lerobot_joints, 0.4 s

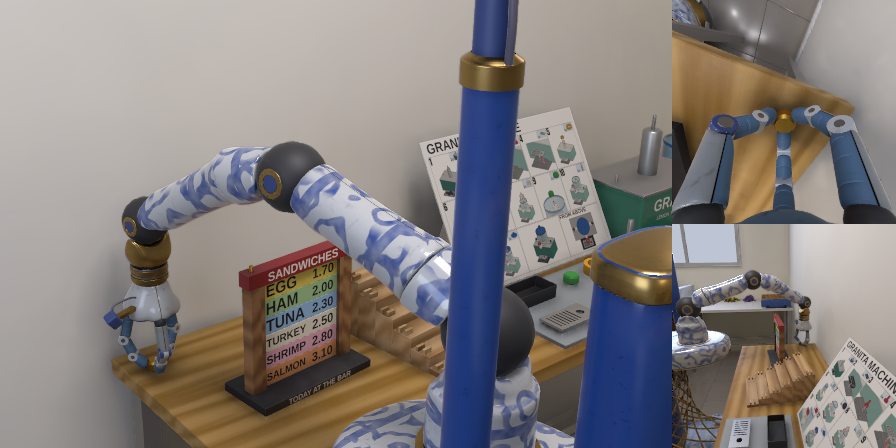R joints -12 63 4 59 -5 59 25, 654 149 19, 0 0 -100, 99 -15 0, 20, tips 0 -18 146, 16 9 146, -16 9 146. Torso joints 527. Base. Camera -671 797 865, 73 -56 -38, -61 -79 1
{"j1.pos": -12.1, "j2.pos": 62.9, "j3.pos": 4.2, "j4.pos": 58.5, "j5.pos": -4.5, "j6.pos": 58.6, "j7.pos": 25.0, "grip.pos": 14, "thumb_x.pos": 0.0, "thumb_y.pos": -18.3, "thumb_z.pos": 145.9, "index_x.pos": 15.9, "index_y.pos": 9.1, "index_z.pos": 145.9, "middle_x.pos": -15.7, "middle_y.pos": 8.8, "middle_z.pos": 145.9, "t1.pos": 527.0, "forward.pos": 0.0, "left.pos": 0.0, "turn_left.pos": 0.0}

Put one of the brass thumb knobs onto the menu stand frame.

{"j1.pos": -11.8, "j2.pos": 60.4, "j3.pos": 4.8, "j4.pos": 58.8, "j5.pos": -4.9, "j6.pos": 60.8, "j7.pos": 22.7, "grip.pos": 4, "thumb_x.pos": 0.0, "thumb_y.pos": -11.9, "thumb_z.pos": 143.0, "index_x.pos": 7.5, "index_y.pos": 4.7, "index_z.pos": 141.9, "middle_x.pos": -7.2, "middle_y.pos": 4.3, "middle_z.pos": 141.9, "t1.pos": 527.1, "forward.pos": 0.0, "left.pos": 0.0, "turn_left.pos": 0.0}
